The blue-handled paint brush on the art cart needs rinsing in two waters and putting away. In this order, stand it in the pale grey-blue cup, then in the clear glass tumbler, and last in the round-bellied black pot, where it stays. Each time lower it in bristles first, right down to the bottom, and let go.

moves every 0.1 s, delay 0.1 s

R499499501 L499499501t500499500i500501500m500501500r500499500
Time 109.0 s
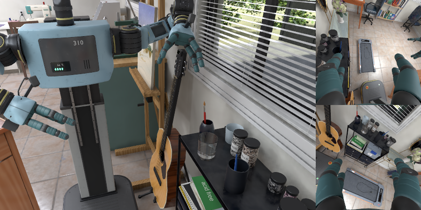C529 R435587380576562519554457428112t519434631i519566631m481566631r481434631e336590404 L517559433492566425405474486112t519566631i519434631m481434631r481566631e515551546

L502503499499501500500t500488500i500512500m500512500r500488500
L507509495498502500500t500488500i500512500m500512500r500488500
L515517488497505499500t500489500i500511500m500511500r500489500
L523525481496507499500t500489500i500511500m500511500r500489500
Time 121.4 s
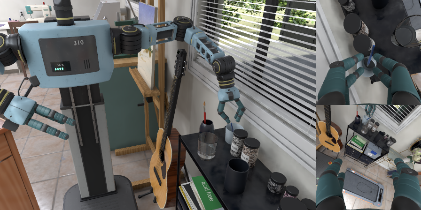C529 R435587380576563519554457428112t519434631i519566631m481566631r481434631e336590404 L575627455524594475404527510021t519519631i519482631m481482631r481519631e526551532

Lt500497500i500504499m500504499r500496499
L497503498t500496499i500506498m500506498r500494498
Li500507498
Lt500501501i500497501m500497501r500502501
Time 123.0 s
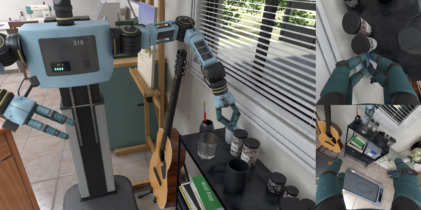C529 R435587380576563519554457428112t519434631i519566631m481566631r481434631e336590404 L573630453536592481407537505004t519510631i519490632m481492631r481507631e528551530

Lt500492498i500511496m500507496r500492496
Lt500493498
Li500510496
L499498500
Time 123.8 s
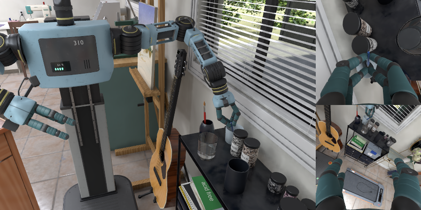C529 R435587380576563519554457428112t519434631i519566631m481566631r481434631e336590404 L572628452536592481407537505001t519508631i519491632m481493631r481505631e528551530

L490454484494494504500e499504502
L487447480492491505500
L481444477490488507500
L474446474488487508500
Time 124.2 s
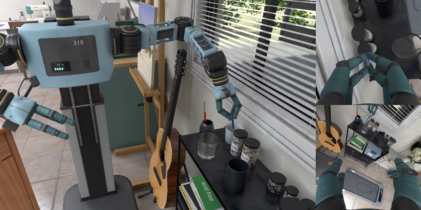C529 R435587380576562520554457428112t519434631i519566631m481566631r481434631e336590404 L570616447534592478406534499001t519508631i519491632m481493631r481505631e527551531

L465453471487486508500
L457462469487486509500
L455474470488486509500
L456484473488487508500
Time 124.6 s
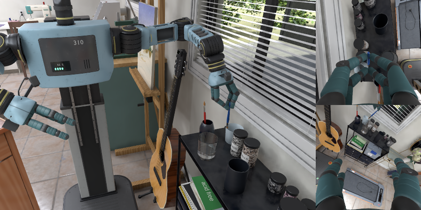C529 R435587380576563519554457428112t519434631i519566631m481566631r481434631e336590404 L561601438530591471405525481001t519508631i519491632m481493631r481505631e528552530

L463493478490489507500
L471497483492491505500
L482499490
L490500495
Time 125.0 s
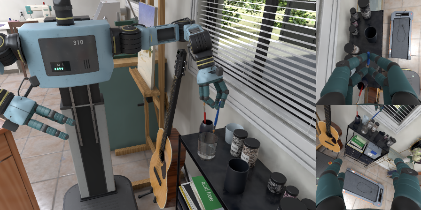C529 R435587380576563519554457428112t519434631i519566631m481566631r481434631e336590404 L549597430527589464407515466001t519508631i519491632m481493631r481505631e530552527

hold
hold
hold
L498506501499498501500
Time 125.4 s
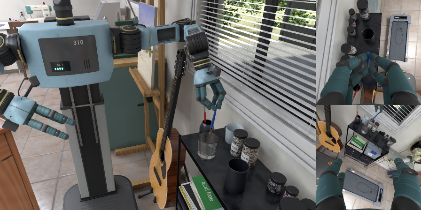C529 R435587380576563519554457428112t519434631i519566631m481566631r481434631e336590404 L547597429527589463408513464001t519508631i519491632m481493631r481505631e531552526

L498513500499496501500
L500524501499492501500e502504497
L501532501499491501500
L502539502499490501500
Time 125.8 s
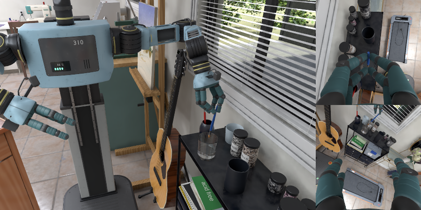C529 R435587380576563519554457428112t519434631i519566631m481566631r481434631e336590404 L547602429528589464409512460001t519508631i519491632m481493631r481505631e531552526

L502542502499492501500
L501540502499494501500
L500536501
L499528501
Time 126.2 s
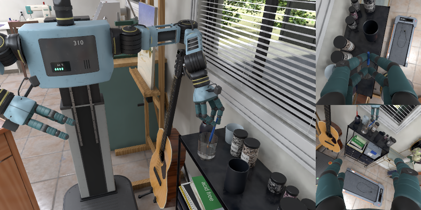C529 R435587380576563519554457428112t519434631i519566631m481566631r481434631e336590404 L548615429529589465413510452001t519508631i519491632m481493631r481505631e531553524

L498521501
hold
hold
hold
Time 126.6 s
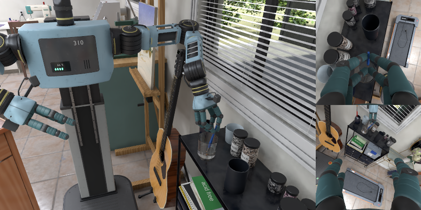C529 R435587380576563519554457428112t519434631i519566631m481566631r481434631e336590404 L548621429529589465413509451001t519508631i519491632m481493631r481505631e532553523

L499500501
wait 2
Lt500496498i500508497m500505498r500495498
Lt500498499i500503499m500502499r500498499
Lt500501500i500499500m500499500r500501500
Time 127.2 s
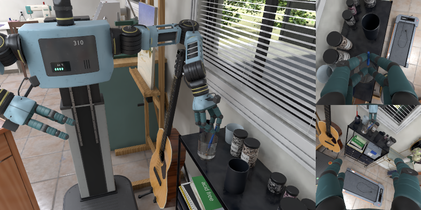C529 R435587380576563519554457428112t519434631i519566631m481566631r481434631e336590404 L548622429529589465413509451001t519509631i519491632m481493631r481505631e532553522

Lt500503500i500497500m500497500r500503500
Lt500505500i500495500m500495500r500505500
Lt500515500i500486499m500486500r500516500
Lt500512500i500488499
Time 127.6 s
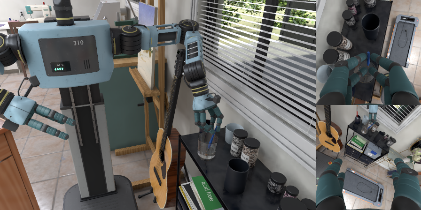C529 R435587380576563519554457428112t519434631i519566631m481566631r481434631e336590404 L548622429529589465413509451010t519513631i519487632m481489631r481510631e532553522

Lm500490500
Li500497500
hold
hold
hold
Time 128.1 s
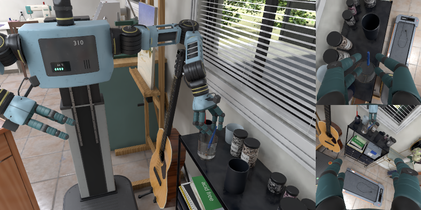C529 R435587380576563519554457428112t519434631i519566631m481566631r481434631e336590404 L548622429529589465413509451031t519524631i519477631m481477631r481523631e532553522

L498498500503498500500t500494500i500506500m500505500r500495500
L498498500506495502500
L498498500508493502500
L498499499508492503500t500496499i500506499m500505499r500494499
L498499500t500499500i500501500m500501500r500499500
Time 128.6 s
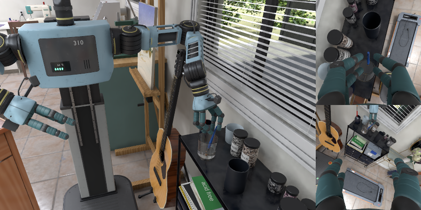C529 R435587380576563519554457428112t519434631i519566631m481566631r481434631e336590404 L548622429529591470415511449020t519518631i519482631m481481631r481519631e533554520

hold
Lt500501500
hold
Li500499500
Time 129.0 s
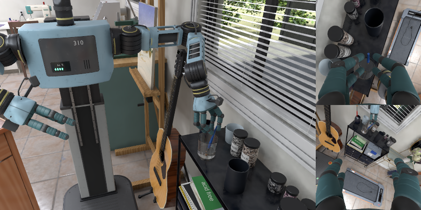C529 R435587380576563519554457428112t519434631i519566631m481566631r481434631e336590404 L547622429529593476417511445018t519517631i519483631m481483631r481517631e534554517

hold
Lt500495500i500505500m500504500r500495500
hold
Lt500495500i500505500m500505500r500495500
Lt500495500i500505500m500505500r500495500
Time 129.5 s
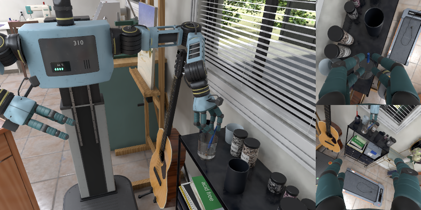C529 R435587380576563519554457428112t519434631i519566631m481566631r481434631e336590404 L547622429529593476417511445012t519514631i519486631m481485631r481514631e534554517

Lt500495500i500505500m500504500r500495500
Lt500495500i500505500m500505500r500495500
Lt500499500i500501500m500505500r500495500
Lm500505500r500495500
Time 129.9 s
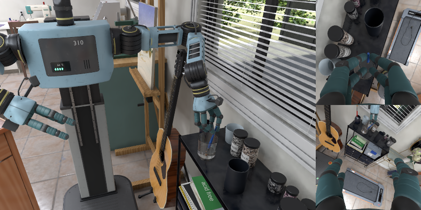C529 R435587380576563519554457428112t519434631i519566631m481566631r481434631e336590404 L547622429529593476417511445003t519509631i519490632m481490631r481509631e534554517

Lt500498500i500503499m500501500r500499500
Lt500494498i500508497m500505498r500495497
Lt500493497i500511496m500507496r500492496
hold
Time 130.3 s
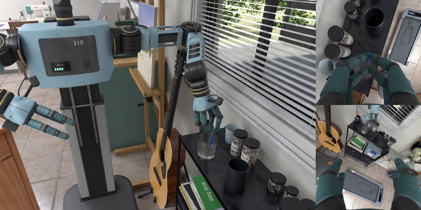C529 R435587380576563519554457428112t519434631i519566631m481566631r481434631e336590404 L547622429529593476417511445002t519508632i519490632m481493631r481506631e534554517

Li500511496m500507497
Lt500493498
L498498501
hold
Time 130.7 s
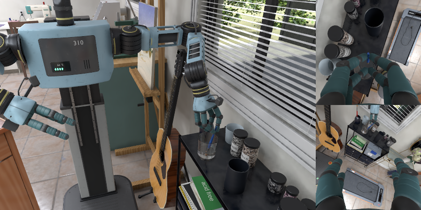C529 R435587380576562519554457428112t519434631i519566631m481566631r481434631e336590404 L547622429529593476417512445001t519508632i519491632m481493631r481505631e534554517

hold
L499499501
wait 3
L501492501500497500500
L502483502499495501500
L505469504497490502500
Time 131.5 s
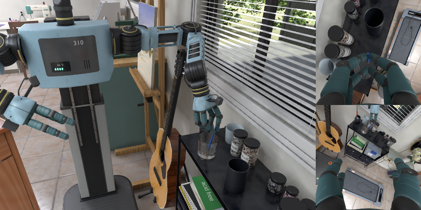C529 R435587380576563519554457428112t519434631i519566631m481566631r481434631e336590404 L547621429529593476417511445001t519508632i519491632m481493631r481505631e534554517

L508457508495487503500
L511448518494483505500
L513444528493481505500e487498529
L513449542493480505500e480500539
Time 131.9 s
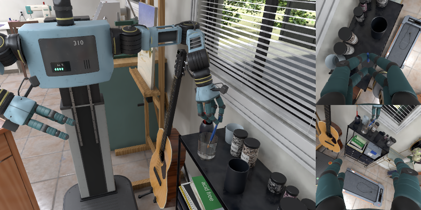C529 R435587380576562520554457428112t519434631i519566631m481566631r481434631e336590404 L550610431529593476425507434001t519508632i519491632m481493631r481505631e533553521

L513458553493480505500e473502546
L513472563493480506500e465501550
L512485567493480506500e458503553
L509497567495484505500e455504549
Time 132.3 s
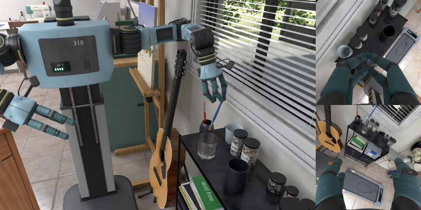C529 R435587380576562520554457428112t519434631i519566631m481566631r481434631e336590404 L554596445529592475440497420001t519507632i519491632m481493631r481505631e525553534

L507506562496488503500e455506542
L504512550
L502513537
L500510522
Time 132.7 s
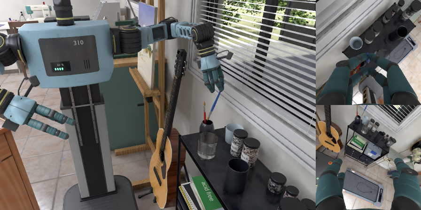C529 R435587380576562520554457428112t519434631i519566631m481566631r481434631e336590404 L557596463529592474452490413001t519507632i519491632m481493631r481505631e511555549

L500506512501499500500
L499502505
L499500502
hold
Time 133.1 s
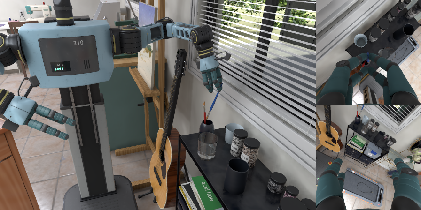C529 R435587380576562520554457428112t519434631i519566631m481566631r481434631e337590404 L558599470529592475454490412001t519507632i519491632m481493631r481505631e507555552

hold
L497506501500502500500
L496513501501503499500
L496523500502505499500
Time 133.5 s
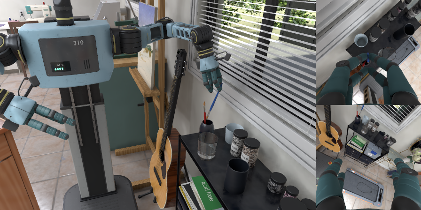C529 R435587380576562519554457428112t519434631i519566631m481566631r481434631e336590404 L558600470529592475454491412001t519507632i519491632m481493631r481505631e507555552

L496531498503506499500
L496537497503507499500e505502498
L497541497502506499500
L497539499501504499500
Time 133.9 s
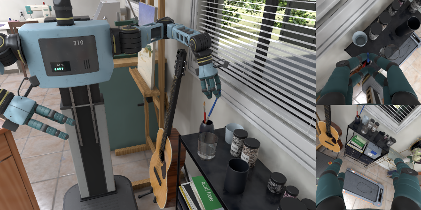C529 R435587380576562519554457428112t519434631i519566631m481566631r481434631e336590404 L557608469529593476449493414001t519507632i519491632m481493631r481505631e507554552

L498535500
L498527501
L498520501
L498512501
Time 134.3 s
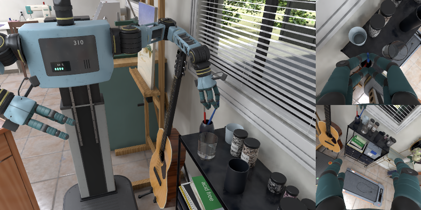C529 R435587380576563519554457428112t519434631i519566631m481566631r481434631e336590404 L556620469528593476446494416001t519507632i519491632m481493631r481505631e509555551

hold
hold
hold
hold
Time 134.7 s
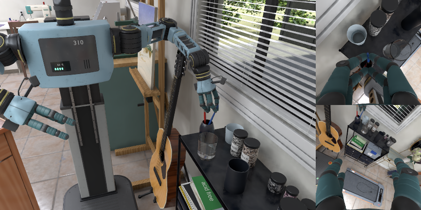C529 R435587380576563519554457428112t519434631i519566631m481566631r481434631e336590404 L556623469528593475446494416001t519507632i519491632m481493631r481505631e509555550

Lt500497499i500506498m500504499r500496499
Lt500501500i500501500m500499500r500499500
Lt500502500i500498500m500498500r500502500
Lt500504500i500496500m500496500r500504500
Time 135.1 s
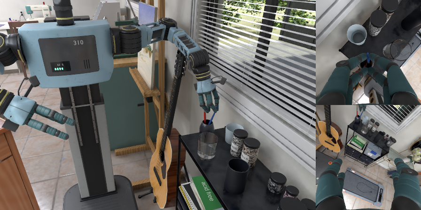C529 R435587380576563519554457428112t519434631i519566631m481566631r481434631e336590404 L556623469529593475446494416001t519508632i519490632m481493631r481506631e509555550

Lt500510499i500490499m500490500r500510500
Lt500514499i500487499m500486500r500515500
Li500490499r500513500
Lt500505500i500495499
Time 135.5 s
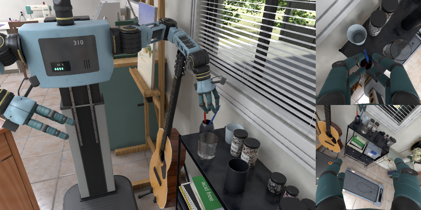C529 R435587380576563519554457428112t519434631i519566631m481566631r481434631e336590404 L556623469529593475446494416020t519518631i519482632m481484631r481515631e509555550

Lt500501500
hold
L500495501
L501487500e499504502
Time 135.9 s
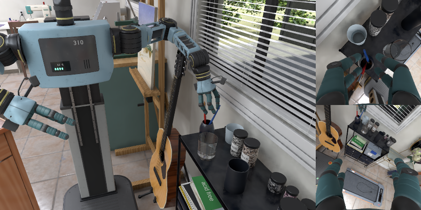C529 R435587380576563519554457428112t519434631i519566631m481566631r481434631e336590404 L556623469529593475446494416030t519523631i519477631m481477631r481523631e509555550

L501474501
L500460501
L497447503t500512500i500488500m500488500r500512500
Re500500500 L493436504t500520500i500480500m500480500r500520500e493498505
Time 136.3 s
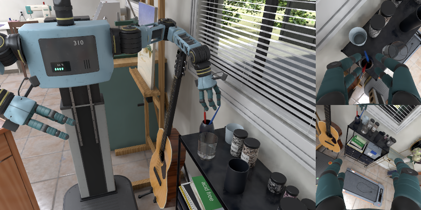C529 R435587380576563519554457428112t519434631i519566631m481566631r481434631e336590404 L557617469529593475446494416030t519523631i519477631m481477631r481523631e508555551

Re500500500 L489432506e493500505
Re500500500 L486432507e495501503
L485440507
L486452506
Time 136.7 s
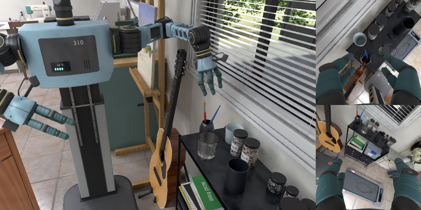C529 R435587380576562520554457428112t519434631i519566631m481566631r481434631e336590404 L555597470529593475446495416067t519542631i519459631m481459631r481541631e506554552

L489467505
L493481503
hold
L498496501
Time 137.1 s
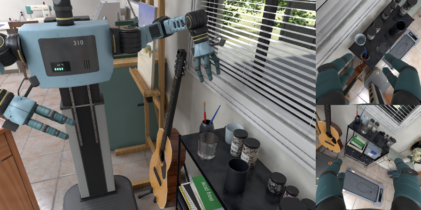C529 R435587380576562520554457428112t519434631i519566631m481566631r481434631e336590404 L551585472529593476446495416070t519543631i519457631m481457631r481542631e505554553

hold
hold
hold
hold
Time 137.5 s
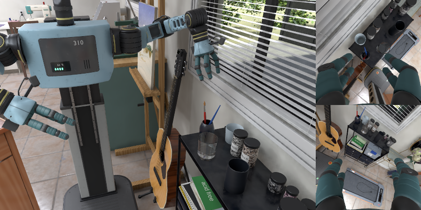C529 R435587380576562519554457428112t519434631i519566631m481566631r481434631e336590404 L551584472529593476446495416070t519543631i519457631m481457631r481542631e505554553

hold
hold
hold
hold
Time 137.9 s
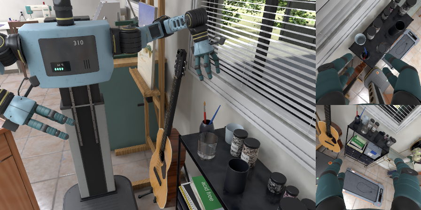C529 R435587380576563519554457428112t519434631i519566631m481566631r481434631e336590404 L551584472529593476446495416070t519543631i519457631m481457631r481542631e505554553

hold
hold
hold
hold
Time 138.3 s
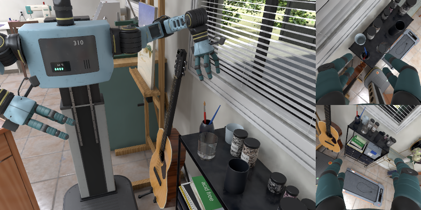C529 R435587380576562519554457428112t519434631i519566631m481566631r481434631e336590404 L551584472529593476446495416070t519543631i519457631m481457631r481542631e505554553

hold
hold
hold
hold
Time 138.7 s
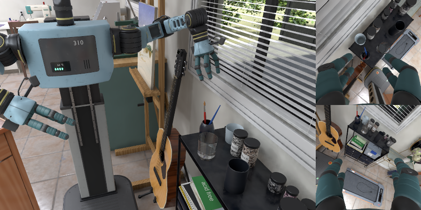C529 R435587380576562519554457428112t519434631i519566631m481566631r481434631e336590404 L551584472529593476446495416070t519543631i519457631m481457631r481542631e505554553

done
